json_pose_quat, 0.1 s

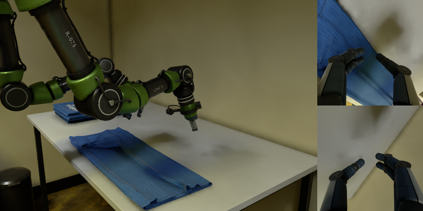R 690 -55 129, 60 43 -68, 29 67 68, 25, tips 0 -22 145, 12 21 147, -12 21 146. L 537 165 135, 26 4 -96, 72 -67 17, 26, tips 0 22 146, 12 -21 146, -12 -20 146. Base. Camera -39 -904 475, 53 81 -24, 83 -55 -1
{"right": {"position": [0.690, -0.055, 0.129], "rotation": [0.247, 0.253, 0.881, 0.315], "gripper": 0.025, "thumb": [0.000, -0.022, 0.145], "index": [0.012, 0.021, 0.147], "middle": [-0.012, 0.021, 0.146]}, "left": {"position": [0.537, 0.165, 0.135], "rotation": [0.034, 0.905, 0.404, 0.128], "gripper": 0.026, "thumb": [0.000, 0.022, 0.146], "index": [0.012, -0.021, 0.146], "middle": [-0.012, -0.020, 0.146]}, "base": [0.000, 0.000, 0.000]}

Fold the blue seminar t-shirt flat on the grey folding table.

{"right": {"position": [0.670, -0.064, 0.125], "rotation": [0.235, 0.165, 0.913, 0.289], "thumb": [0.000, -0.022, 0.146]}, "left": {"position": [0.556, 0.147, 0.132], "rotation": [0.036, 0.908, 0.401, 0.118], "middle": [-0.012, -0.021, 0.146]}}
